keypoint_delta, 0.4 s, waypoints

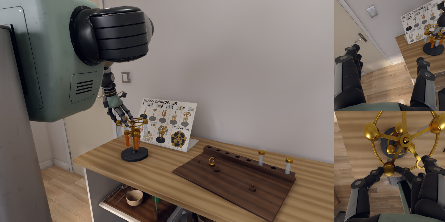R -271 321 1009, 12 98 14, 86 -3 -51, 22, tips 0 -21 145, 23 78 145, 0 19 146, -23 78 145. L -614 128 1000, 49 38 78, 66 43 -62, 126, tips 0 76 145, 23 -74 147, 0 -74 147, -23 -74 147. Base. Camera 1345, -1 26 96, 100 3 0

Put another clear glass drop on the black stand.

R501503500512499492487500507t500510497i500500500m500485495r500500500 L500500500 B500500500
